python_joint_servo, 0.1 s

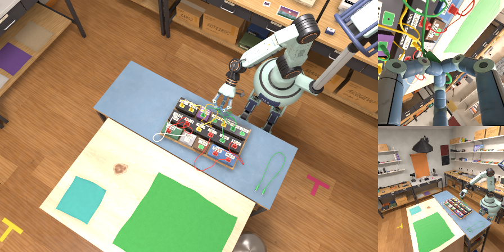R joints 44 -1 130 -98 -39 67, 410 -208 218, 73 7 -68, 68 5 74, 0, tips 0 -6 131, 8 3 135, -8 2 135. Torso joints 255. Base. Camera 1089 -24 1626, -34 -18 -92, -51 86 2
arm.servo_j([0.771, -0.022, 2.273, -1.711, -0.684, 1.176])
arm.gripper.move(0.000)
arm.move_thumb(0.000, -0.006, 0.131)
arm.move_index(0.008, 0.003, 0.135)
arm.move_middle(-0.008, 0.002, 0.135)
torso.move(0.255)
base.move(0.000, 0.000, 0.000)

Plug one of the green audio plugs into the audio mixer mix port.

arm.servo_j([0.770, -0.027, 2.272, -1.717, -0.684, 1.185])
arm.gripper.move(0.027)
arm.move_thumb(0.000, 0.012, 0.114)
arm.move_index(-0.023, -0.013, 0.098)
arm.move_middle(0.023, -0.013, 0.098)
